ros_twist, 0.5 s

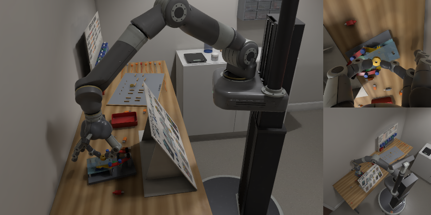R 584 377 939, -3 1 -100, 99 -10 -3, 17, tips 0 -23 158, 30 105 171, 0 17 160, -30 105 171. Base. Camera 222 1142 1611, 14 -86 -50, -99 -14 -4

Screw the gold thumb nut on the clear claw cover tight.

twist: {linear: {x: -0.001, y: -0.003, z: -0.002}, angular: {x: 0.02, y: 0.01, z: -2.19}}
gripper: {position: 0.002}
thumb: {thumb_x: 0.000, thumb_y: 0.000, thumb_z: 0.000}
index: {index_x: 0.000, index_y: -0.015, index_z: 0.007}
middle: {middle_x: 0.000, middle_y: 0.000, middle_z: 0.000}
ring: {ring_x: 0.000, ring_y: -0.012, ring_z: 0.005}
cmd_vel: {linear: {x: 0.000, y: 0.000}, angular: {z: 0.000}}
